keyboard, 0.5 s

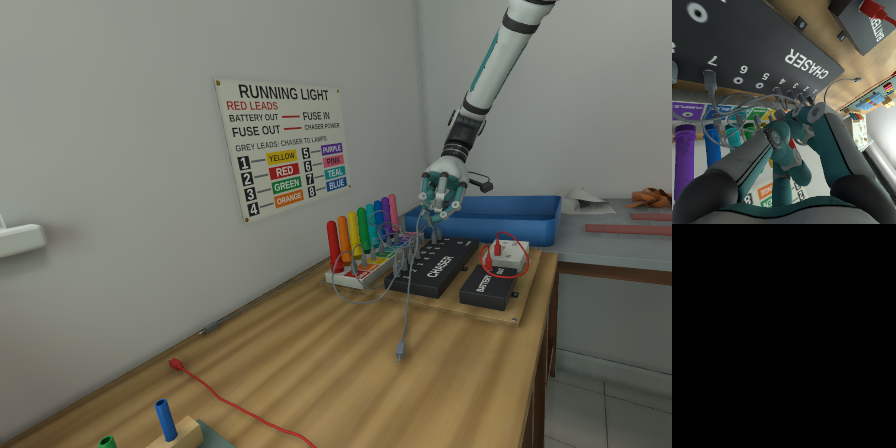R 199 198 732, -49 81 -33, -69 -59 -43, 23, tips 0 31 93, 11 -1 142, 10 -6 122, 7 -15 110, -11 -1 143. Base. Camera 319, -3 24 97, 99 13 0

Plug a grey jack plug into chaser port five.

> a7 f43 w2
